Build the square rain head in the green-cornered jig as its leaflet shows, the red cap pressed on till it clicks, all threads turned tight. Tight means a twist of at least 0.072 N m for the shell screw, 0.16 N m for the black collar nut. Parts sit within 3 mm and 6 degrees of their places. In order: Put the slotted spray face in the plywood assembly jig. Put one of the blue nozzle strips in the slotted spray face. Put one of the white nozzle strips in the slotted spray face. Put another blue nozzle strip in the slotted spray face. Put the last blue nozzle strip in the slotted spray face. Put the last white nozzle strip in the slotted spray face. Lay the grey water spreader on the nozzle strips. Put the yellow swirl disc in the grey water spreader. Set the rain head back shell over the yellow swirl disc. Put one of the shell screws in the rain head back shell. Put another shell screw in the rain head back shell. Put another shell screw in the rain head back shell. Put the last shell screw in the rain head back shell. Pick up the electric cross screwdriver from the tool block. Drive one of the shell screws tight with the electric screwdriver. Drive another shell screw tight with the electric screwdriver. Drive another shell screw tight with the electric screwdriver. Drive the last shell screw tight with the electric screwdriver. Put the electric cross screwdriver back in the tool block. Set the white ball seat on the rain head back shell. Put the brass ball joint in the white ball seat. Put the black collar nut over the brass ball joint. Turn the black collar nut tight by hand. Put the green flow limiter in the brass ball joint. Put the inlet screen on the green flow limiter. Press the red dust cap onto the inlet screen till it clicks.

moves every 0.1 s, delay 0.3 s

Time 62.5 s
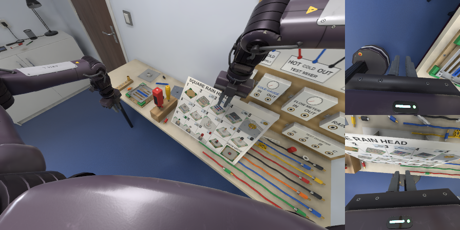C554 R550591331500600500587500451014e597502269 L415640362500600500532500595014e393542295

B475455500
B480462500
B484471500
B489481501
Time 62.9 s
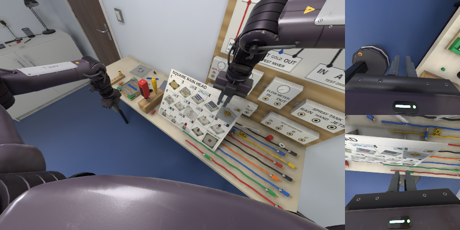C554 R550591331500600500587500451014e595502271 L414640362500600501532500595014e391542296

B495491501
hold
hold
hold
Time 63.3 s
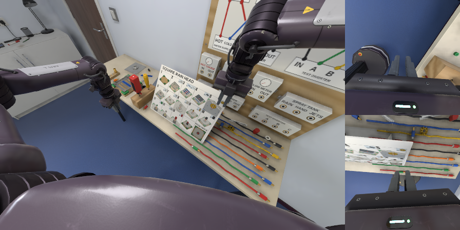C554 R549591332500600500587500451014e593502273 L414640362500600501532500595014e389542298

hold
hold
R503499497
hold
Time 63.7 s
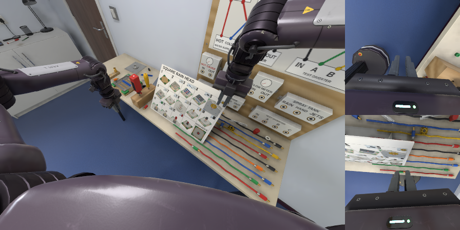C554 R550591331500600500587500451014e595502271 L415641362500600500532500595014e390542296

hold
hold
R507500493501507500540
R516501487502514500500
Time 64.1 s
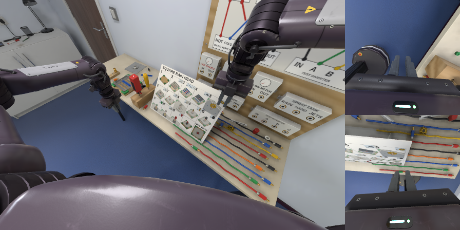C554 R550591331500600500587500451014e594502272 L414640362500600500532499595014e390542297

R523507483503516501500
R526515480502517501500
R527520479502517500500
R528523479502516500500
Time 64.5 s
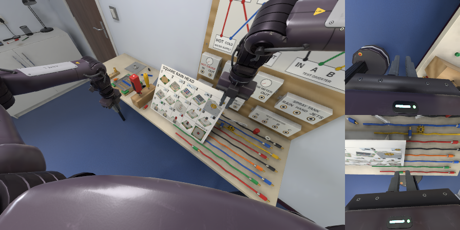C554 R554592328500600502580501440018e602505267 L415640362500600500532500595014e390542297

R529524479502516500500e522516482
R529525480502516499500
R529527485502516499500
R530529491502516499500e518527491
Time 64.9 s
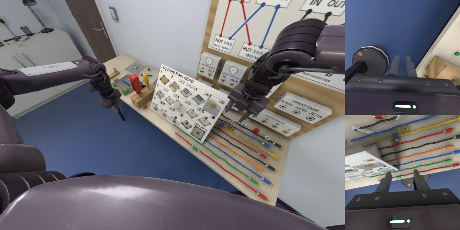C554 R566601320500600505562504422054e613512259 L414640362500600500532500595014e390542297

R530530499502516499500e514527496
R528531507502517499500e509525503
R525530515502517499500e504523511
R522528521502516498500e501522516
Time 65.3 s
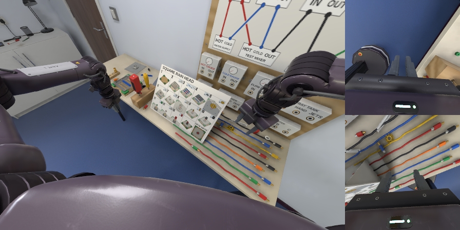C554 R579613315503600508541506409054e621522253 L414640362500600500532500595014e390542298

R519526526502516498500
R516525530503516498500e492514525
R515524531503516498500e490517527
R514523530502516499500
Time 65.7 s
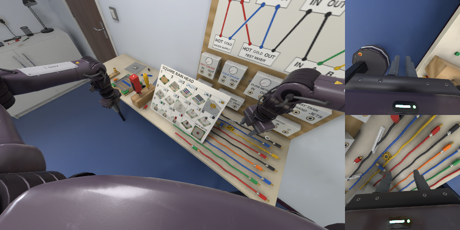C554 R589627322507599509517508402054e621532259 L414640362500600500532500595014e389542297

R513522528502516499500
R511521525502516498500
R509519519502516498500
R506518514502516498500
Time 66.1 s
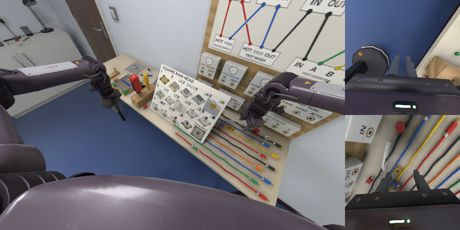C554 R596638336511599509492510401054e616538270 L414640362500600500532500595014e389542297

R505518507501514498500
R504517501501511498500e493518510
R502509499501506499500e498513503
Re499505501
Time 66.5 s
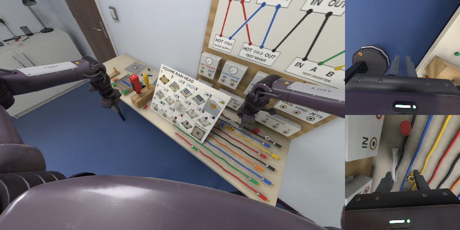C554 R600647344516598508469513406054e611544278 L414640362500600500532500595014e389542297

R500499499
hold
R500500499
R503505499
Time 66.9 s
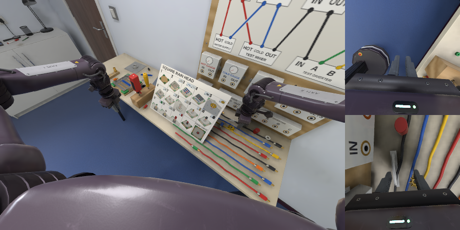C554 R600649344518598507462514409054e611546278 L414639362500600500532500595014e389542297

R505511499
R504512499
R503509499
R501504499
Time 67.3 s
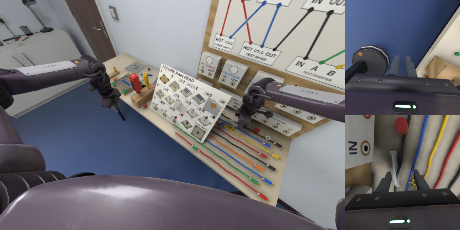C554 R601651345518598507462514409054e611547278 L414639362500600500532500595014e389542297

R500501498
hold
hold
R500500499500500500460
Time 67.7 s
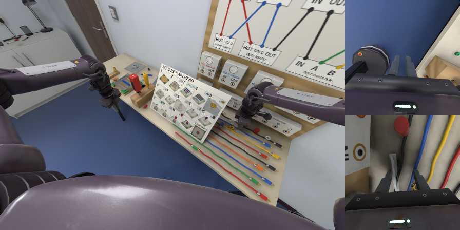C554 R602655345518598507462514409054e610549279 L414639362500600500532500595014e389542297

R500500499500500500460
R500499499500500500460
hold
R500499499500500500460
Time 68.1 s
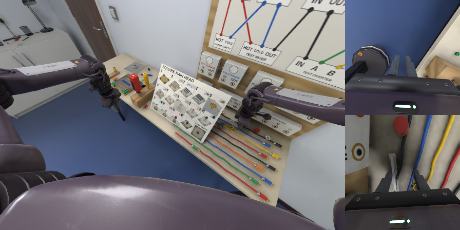C554 R602655345518598507462514409054e610549279 L414639362500600500532500595014e389542297

R500499499500500500472
hold
hold
R500498498501499500500
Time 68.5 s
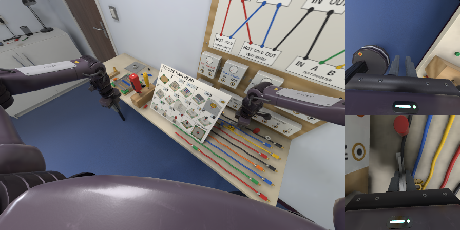C554 R602655345518598507462513409009e610549279 L414639362500600500532500595014e389542297

R497489496501495500500
R493480493500490500500
R482479484500486500500
R472483475500484500500
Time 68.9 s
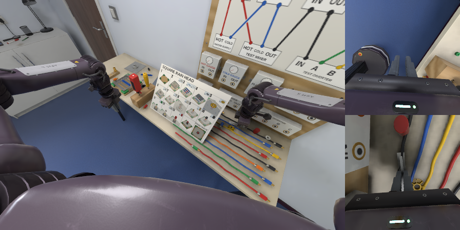C554 R601653344518598508465514407005e611547278 L414639362500600500532500595014e389542297

R466486470500483500500
R464487469499482500500e504490493
R463487468499482500500e502490495
R462487469500482501500e502492495
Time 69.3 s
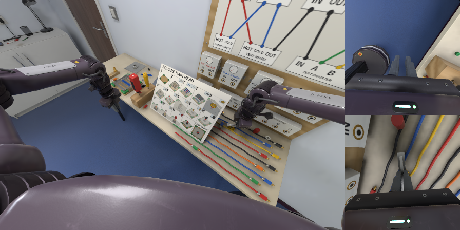C554 R590645335516598512488514402005e616543272 L414639362500600500532500595014e389542297

R462488469500482501500
R461488470499482500500
R460488471499482500500
R459488473500482500500
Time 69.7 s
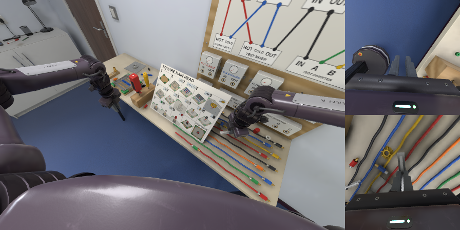C554 R574639322512598516515514402005e617539269 L414639362500600500532500595014e389542297

R458488475500482500500
R457487477500483500500e480490522
R456488478499483500500e476489525
R455488480499482501500e472490525
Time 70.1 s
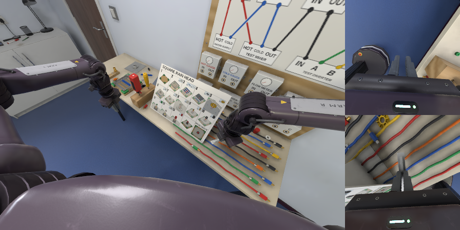C554 R555634310507598519542514410005e613536274 L415639362500600500532500595014e390542297

R454488482500482501500
R454487484500482500500
R453487486500482500500
R452488487500482501500
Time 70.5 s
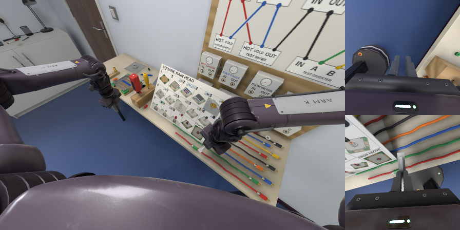C554 R536629302502598520564514424005e601532285 L415640362500600500532500595014e390542297

R452489488500482501500e459492517
R453489488500482500500
R454490488500482500500
R457493489500482501500
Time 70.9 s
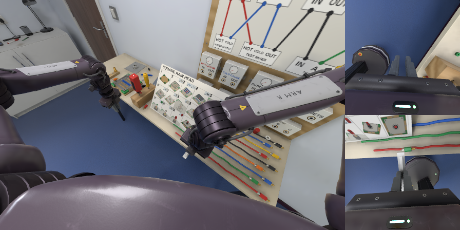C554 R514624296497598519582514445005e583528295 L415640362500600500532500595014e390542297

R465499491500482501500
R474503492500484501500
R487502495500490501500
R497500498
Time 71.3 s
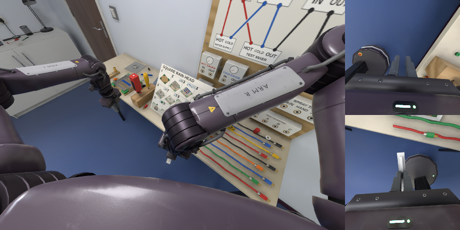C554 R496621292492598517594513470005e567527299 L415639362500600500532500595014e390542297

hold
hold
hold
hold
